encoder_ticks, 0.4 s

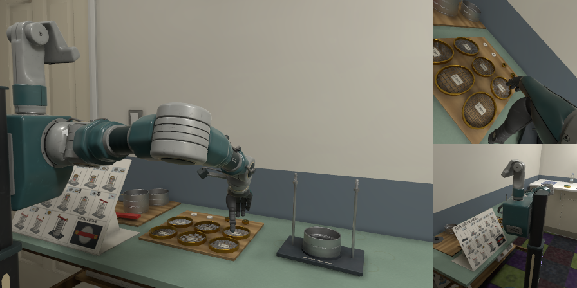R joints 74 121 -92 116 105 -35 -23, 314 -486 89, 2 0 -100, 99 15 2, 96, tips 15 -17 121, 22 111 121, 4 111 123, -13 111 119, -29 110 99. Torso joints 637. Base. Camera -577 -657 416, 96 25 -10, 25 -97 2
2887,3424,999,3367,3242,1645,1787,96,15,-17,121,22,111,121,4,111,123,-13,111,119,-29,110,99,637,0,0,2048

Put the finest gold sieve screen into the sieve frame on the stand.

2851,3309,1035,3450,3080,1660,1965,96,15,-17,120,22,111,121,4,111,123,-13,111,119,-29,110,98,637,0,0,2048
